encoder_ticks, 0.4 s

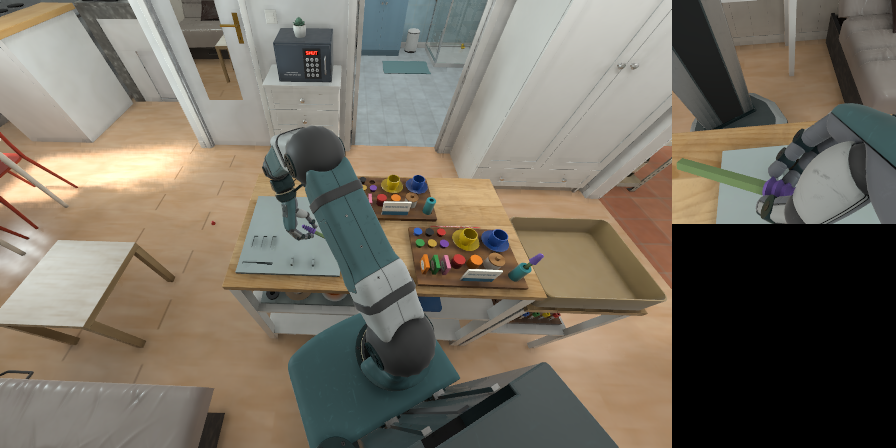R joints -7 49 86 76 -104, 496 18 956, -21 -61 -76, -57 71 -42, 17, tips 16 30 124, 21 63 125, 4 62 125. Torso joints 700. Base. Head -24 53. Camera 8 143 1644, 55 -24 -80, -40 -91 0
1967,2607,3022,2914,860,17,16,30,124,21,63,125,4,62,125,700,0,0,2048,1777,2648

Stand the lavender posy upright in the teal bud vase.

2066,2520,3128,2770,922,3,15,33,123,21,63,125,4,61,125,700,0,0,2048,1777,2648
